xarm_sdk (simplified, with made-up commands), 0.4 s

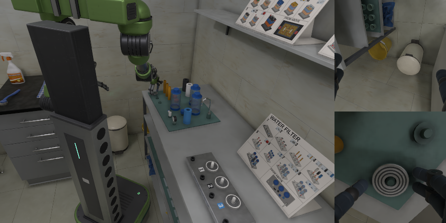R 700 0 30, 0 0 -100, -99 14 0, 61, tips 0 -40 145, 12 39 146, -12 38 147. L 301 256 156, 41 -17 -90, -51 78 -37, 126, tips 0 75 145, 12 -74 147, -12 -74 147. Base. Camera -696 -703 883, 77 32 -56, 40 -91 4
right.set_servo_cartesian([700.4, 0.2, 29.8, 180.0, -0.3, -98.2])
right.set_gripper_position(413)
right.move_thumb(0.0, -39.9, 145.2)
right.move_index(11.5, 38.6, 146.3)
right.move_middle(-11.5, 38.5, 146.6)
left.set_servo_cartesian([301.0, 256.3, 155.9, -157.4, 13.2, -141.5])
left.set_gripper_position(850)
left.move_thumb(0.0, 75.2, 145.4)
left.move_index(11.5, -74.1, 146.5)
left.move_middle(-11.5, -74.1, 146.5)
base.move(0.0, 0.0, 0.0)

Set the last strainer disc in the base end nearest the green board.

right.set_servo_cartesian([699.9, 0.1, 24.9, 180.1, -0.2, -98.1])
right.set_gripper_position(395)
right.move_thumb(0.0, -36.0, 145.2)
right.move_index(11.5, 34.8, 146.3)
right.move_middle(-11.5, 34.6, 146.6)
